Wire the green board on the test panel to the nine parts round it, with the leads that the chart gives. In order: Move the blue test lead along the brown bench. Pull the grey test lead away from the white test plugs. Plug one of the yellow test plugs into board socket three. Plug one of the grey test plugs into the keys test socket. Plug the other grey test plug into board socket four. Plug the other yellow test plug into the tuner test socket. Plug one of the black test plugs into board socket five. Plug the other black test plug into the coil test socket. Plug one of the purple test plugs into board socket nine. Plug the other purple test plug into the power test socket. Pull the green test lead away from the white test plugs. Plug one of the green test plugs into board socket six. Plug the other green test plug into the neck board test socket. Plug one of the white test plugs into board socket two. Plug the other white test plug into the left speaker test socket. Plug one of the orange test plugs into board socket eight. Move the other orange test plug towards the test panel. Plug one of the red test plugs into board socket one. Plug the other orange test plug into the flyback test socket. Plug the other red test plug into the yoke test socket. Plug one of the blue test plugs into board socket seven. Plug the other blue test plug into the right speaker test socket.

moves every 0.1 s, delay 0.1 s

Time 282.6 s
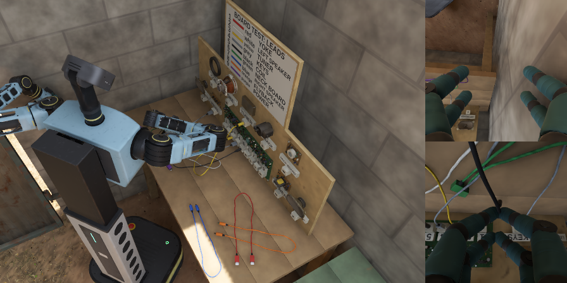C549 R462807535559571538445500584000t519497632i519510631m481504632r481493632e499760480 L316782551538588528442499581065t519540631i519459631m481459631r481541631e281725461

R486534491500500500500 Lr500500499
R487530492
R490523494
R493517495
R496510497 Lr500502500
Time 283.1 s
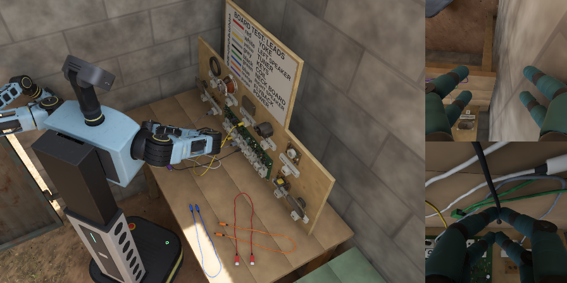C549 R457819532559571538446501584000t519497632i519510631m481504632r481493632e494766481 L316782551538588528442499581065t519540631i519459631m481459631r481540631e281725461

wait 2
Lr500502500
Lr500502500
hold
Lr500502500
hold
Rt499503497i500491496m500491494r500509494
Rt499486500i500507500m500511499r500491499
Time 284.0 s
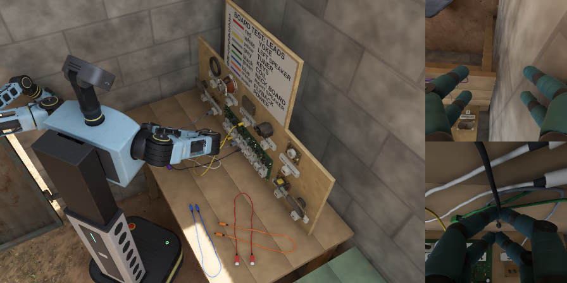C549 R457821532559571538446500584000t519497632i519510631m481504632r481493632e493767481 L316782551538588528442499581065t519540631i519459631m481459631r481541631e281725461

Rt500475500i500519500m500524499r500478499
Rt500474499i500521500m500525499r500478500
Rt500484499m500518500
Ri500507500
Rt500499500i500502500 Lr500501500
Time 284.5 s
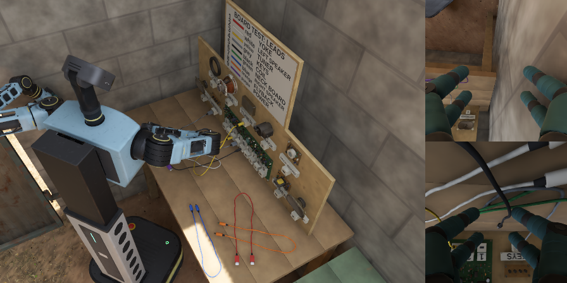C549 R457821532559571538446500584042t519471631i519528631m481527631r481473631e493767481 L316782551538588528442499581065t519540631i519459631m481459631r481541631e281725461

hold
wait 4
R500497499
R501494499
R502488500500500501500
R504483502499500502500
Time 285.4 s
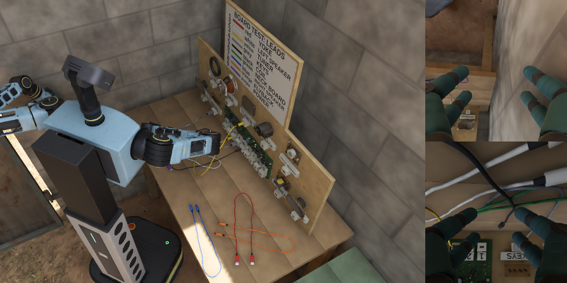C549 R456820532559571538446500584045t519470631i519530631m481529631r481470631e493767481 L316782551538588528442499581065t519540631i519459631m481459631r481541631e281725461

R508479505497500505500
R513478508495500508500
R520480513492499512500
R525483517490499515500
R529485520489499517500e523477486 Lr500501500
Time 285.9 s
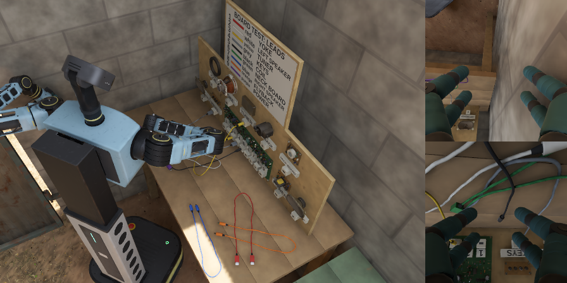C549 R460813534553577535445500584045t519470631i519530631m481529631r481470631e497763479 L316782551538588528442499582065t519540631i519459631m481459631r481541631e281725461

R531487521488499518500e520479486 Lr500501500
R529487520489499517500 Lr500499500
R525489517491499516500 Lr500499500
R519492513493500512500
R514495508495500509500
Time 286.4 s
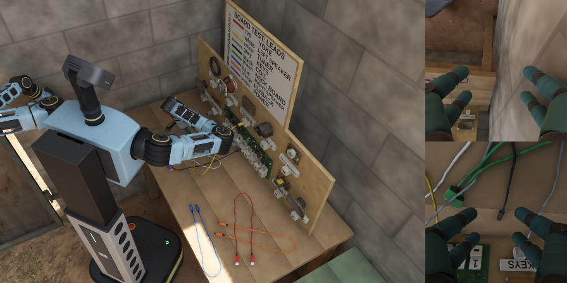C549 R470809542534591522444501583045t519470631i519530631m481529631r481470631e505756475 L316782551538588528442499581065t519540631i519459631m481459631r481541631e281725461

R508497504
Lr500501500
hold
hold
hold
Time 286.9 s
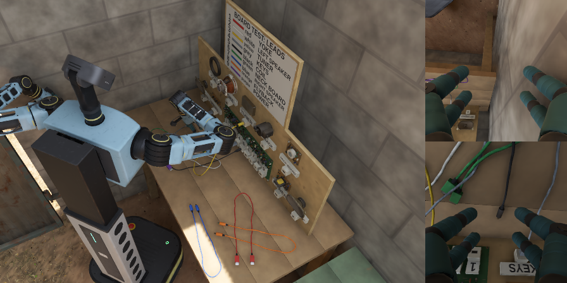C549 R474808544527595518444500583045t519470631i519530631m481529631r481470631e506755474 L316782551538588528442499581065t519540631i519459631m481459631r481541631e281725461

R501501500501501498500t500511500i500489500m500495500r500511500
R502503501503502496500
R504506504506503492500t500507500i500494500m500494500r500505500
R506509505508505488500t500504500i500496500m500494500r500504500
R508512507510507484500m500494500
R509515509511508481500i500496499m500496499r500505499
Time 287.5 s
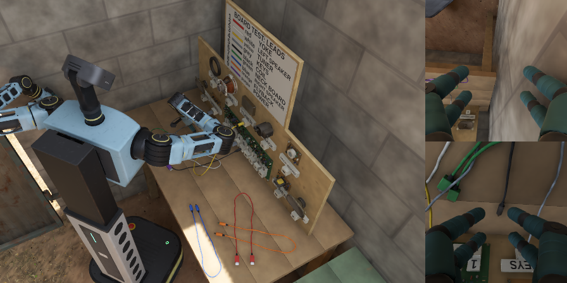C549 R475809545534592521447500585026t519479631i519521631m481524631r481479631e505755474 L316782551538588528442499581065t519540631i519459631m481459631r481541631e281725461

R510516510512509478500t500508498i500487496m500488496r500513496 Lr500501499
R509517511513509477500t500500501i500499500m500499500r500501500
R509517510512509477500t500498501i500502501r500497501
R509518510512508477500t500496501
R508519510510508479500
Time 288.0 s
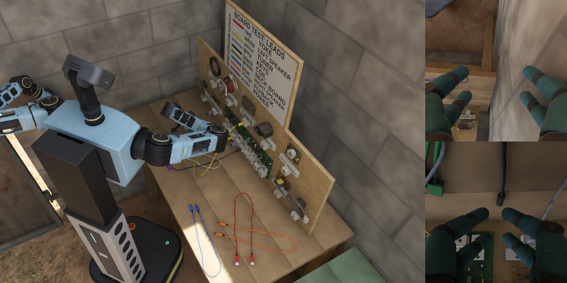C549 R479815550560575528457501590017t519483631i519516630m481517630r481484630e499760480 L316782551538588528442499581065t519540631i519459631m481459631r481540631e281724461

R508519509509507481500
R506518507506505485500
R505516504505503490500 Lr500502500
R504512502503502494500
R503509501
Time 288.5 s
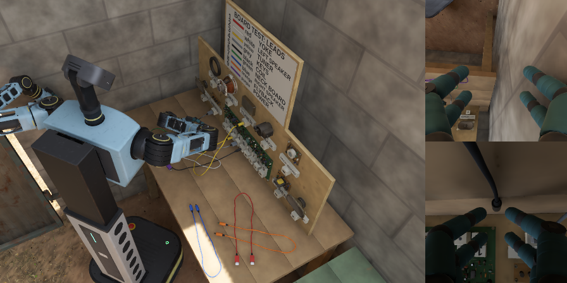C549 R483822553577557528465501594022t519481631i519519631m481519631r481481631e490765486 L316782551538588528442499581065t519540631i519459631m481459631r481540631e281724461

hold
Lr500502500
hold
hold
R500502499t500505500i500495500m500495500r500505500
R500503499 Lr500501500
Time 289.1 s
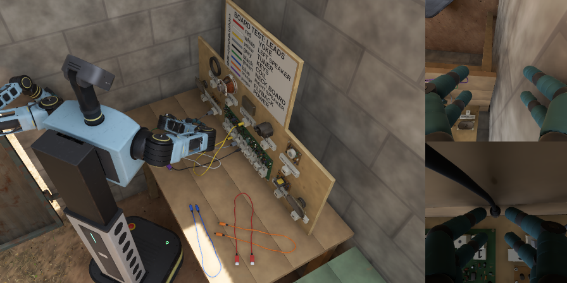C549 R483824554580553529466500594022t518481631i519519631m481519631r481481631e488767486 L316782551538588528442499582065t519540631i519459631m481459631r481541631e281724461

Rt500505500m500495500r500505500
R501504498t500505500i500494500m500495500r500505500
Rt500505500m500495500r500505500
Rt500506500i500494500m500495500r500505500
Rt500506500i500493499m500495500r500505500
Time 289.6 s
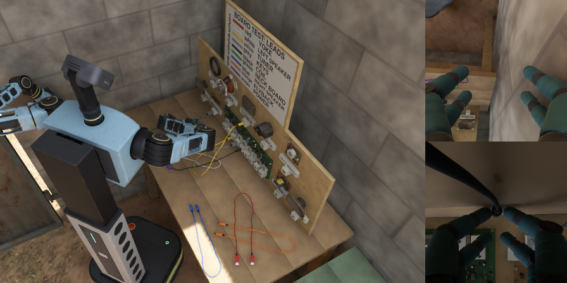C549 R483824554580553529466499594013t518488631i519517632m481512631r481488631e488767486 L315782551538588528442499582065t519540631i519459631m481459631r481542631e281724461

R502504498t500501500i500497499m500495500r500505500
Rm500495500r500505500
Rt500504498i500491497m500496498r500504498
Rt500508497i500487496m500493496r500507496 Lr500500501
hold
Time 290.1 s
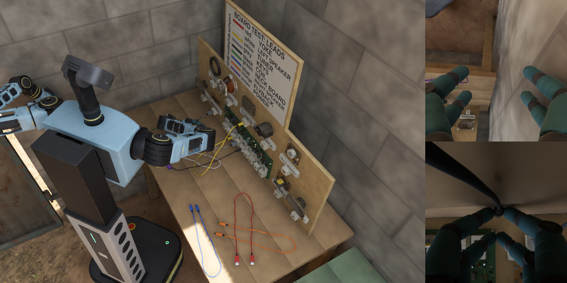C549 R483824554580553529466499594010t518490631i519517632m481507631r481493632e488767486 L315782551538588528442499581065t519540631i519459631m481459631r481542631e281724461

Rt500506498
Lr500499499
R502502498
R502500498
R502498498e502495502
R502495498 Lr500501500
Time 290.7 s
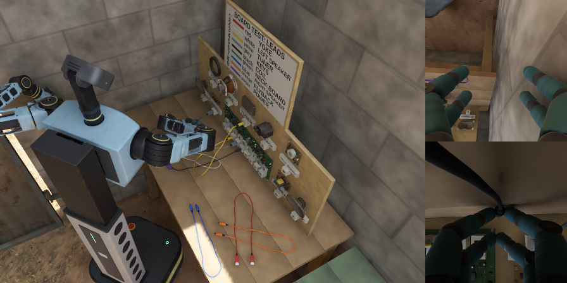C549 R483824554580553529466499594008t518493631i519517632m481506630r481494630e488767486 L316782551538588528442499581065t519540631i519459631m481459631r481540631e281725461

R501491499
R500487499t500504498i500491496m500497498r500504498 Lr500502500
R500485499i500492497m500498499r500503499
R500484499
R501486499m500497499
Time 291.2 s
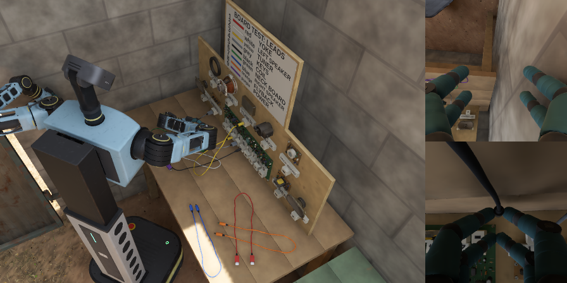C549 R483821554580553529466500594008t518491631i519516632m481507630r481494630e489765487 L316782551538588528442499581065t519540631i519459631m481459631r481541631e281725461

R500489499
hold
hold
Lr500502500
hold
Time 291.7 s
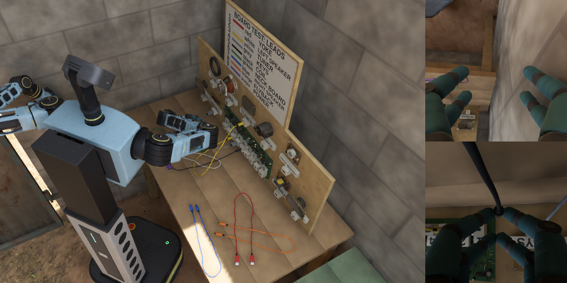C549 R483817554580553529466500594008t518491631i519516632m481507630r481494630e490763487 L316782551538588528442499581065t519540631i519459631m481459631r481541631e281725461

hold
R500495499t500506497i500489496m500494497r500506497
R499489500t500507497i500488496m500493497
R498476503500499500500r500507497
R496464506500498501500
R493450510500497501500
R490439514500496501500e505473511
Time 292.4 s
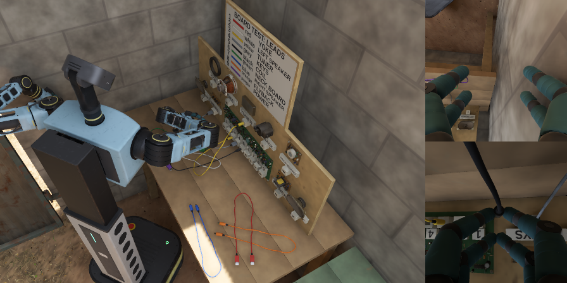C549 R483812555579554529465500594008t518492631i519515632m481506630r481494630e492761487 L316782551538588528442499581065t519540631i519459631m481459631r481541631e281725461

R489433516499495501500t500508497i500486495m500491496r500508496
R488429516499495500500t500509496i500484493m500489495r500510495
R487428517499495501500t500510496i500482493m500488494r500512494
R488429517500495500500t500512495i500480491m500486493r500514493
R491435518500495501500t500513494i500479491m500484492r500515492
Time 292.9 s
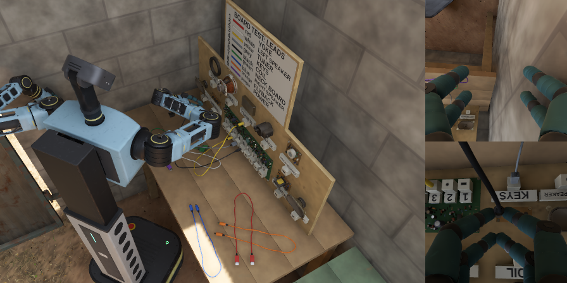C549 R479789560577555533460500592007t518492631i519515632m481506630r481494630e493750491 L316782551538588528442499581065t519540631i519459631m481459631r481541631e281725461

R496444518500496500500t501512495i500481492m500486493r500513493
R503461520500497500500t501507497i500486495m500492496r500508496e497477507
R511478521500497500500t500506498i500488496m500494498r500506498
R518495521r500506497
R521506519t500507497i500487495m500493497r500507497
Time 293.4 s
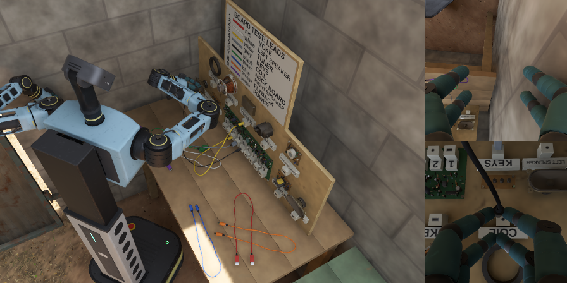C549 R477767569574556537455501589007t519492631i519515632m481506630r481494630e491740495 L316782551538588528442499582065t519540631i519459631m481459631r481541631e281725461

R519509515t500509496i500485494m500491495r500510495 Lr500501499
R514509511501499500500t500510495i500483493m500489494r500511494
Rt500511494i500481492m500487493r500513493
R504503502t500510496i500483493m500489495r500511495
Rt500506498i500488496m500494498r500506498 Lr500502500
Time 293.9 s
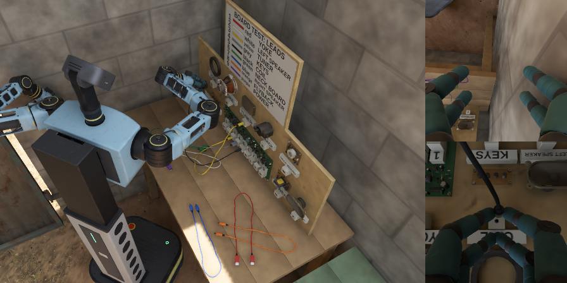C549 R483769575573556538454500589007t518492631i519515632m481506630r481494630e492741495 L316782551538588528442499581065t519540631i519459631m481459631r481540631e281725460

hold
Rm500494497r500506497
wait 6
Lr500502500
hold
hold
hold
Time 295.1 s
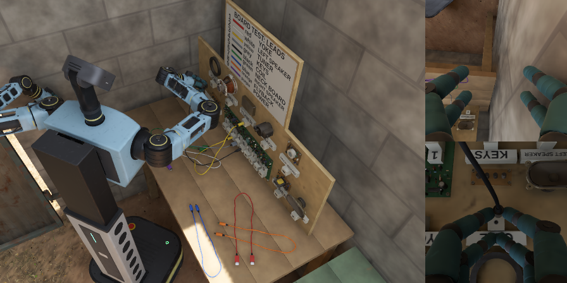C549 R484770576573556539453500588008t518491631i519515632m481506630r481494630e492741495 L316782551538588528442499581065t519540631i519459631m481459631r481541631e281725460

Lr500501500
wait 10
Lr500501500
Lr500501500
Lr500500499
Lr500500499
hold
Lr500501500
hold
hold
Lr500502500
hold
hold
hold
hold
hold
Lr500502500
hold
hold
hold
Lr500501500
hold
hold
hold
hold
hold
hold
hold
hold
hold
R504497500 Lr500500499
R507495501 Lr500500499
R510493502
R510492502 Lr500501500
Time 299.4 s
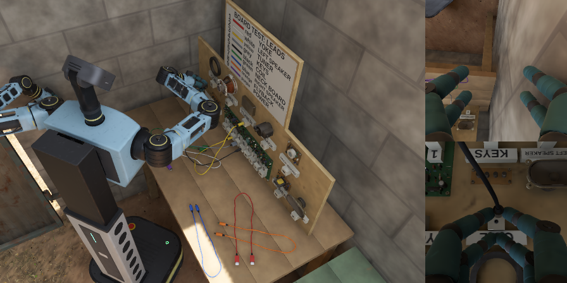C549 R484769576573556539453500588008t518491631i519515632m481506630r481494630e492741495 L316782551538588528442499582065t519540631i519459631m481459631r481541631e281725460

R509493502
R508495502
R506497501 Lr500502500
hold
hold
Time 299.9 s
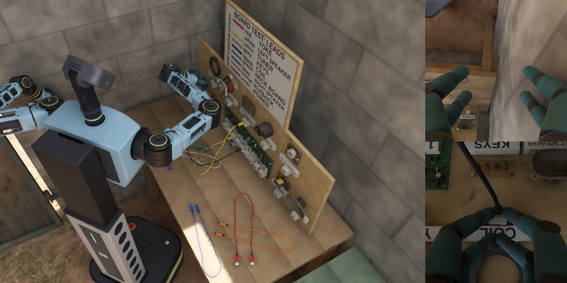C549 R488767577573556539453500588008t518491631i519515632m481506630r481494630e493739494 L316782551538588528442499581065t519540631i519459631m481459631r481541631e281725460

hold
hold
hold
Lr500502500
hold
hold
hold
Lr500501500
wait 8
Lr500500499
Lr500500499
Lr500500499
Lr500501500
hold
hold
Rt500508496i500489496
Lr500502500
hold
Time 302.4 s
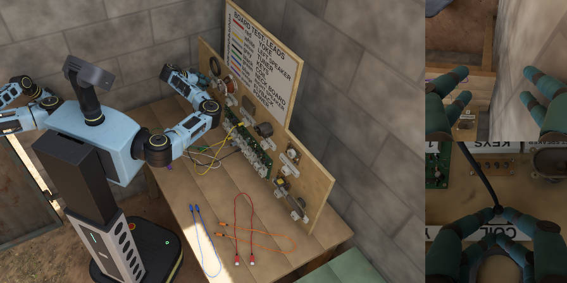C549 R488767577573556539453500588007t518491631i519515632m481506630r481494630e493739494 L316782551538588528442499581065t519540631i519459631m481459631r481541631e281725460

hold
hold
Lr500501500
hold
hold
hold
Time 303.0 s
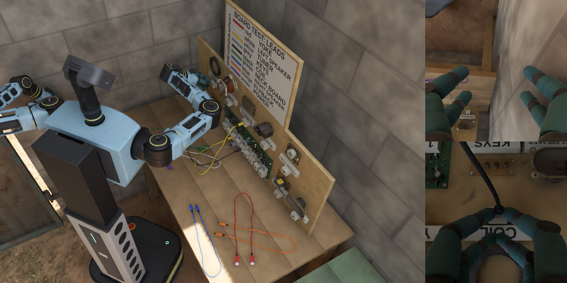C549 R488767577573556539453500588007t518492631i519515632m481506630r481494630e493739494 L316782551538588528442499581065t519540631i519459631m481459631r481541631e281725460

hold
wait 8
Rt500506497
hold
hold
hold
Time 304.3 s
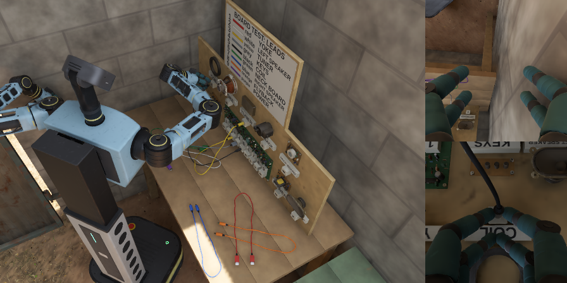C549 R488767577573556539453500588007t518492631i519515632m481506630r481494630e493739494 L316782551538588528442499581065t519540631i519459631m481459631r481541631e281725460

hold
hold
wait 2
R501500499
R502500499
R503500500
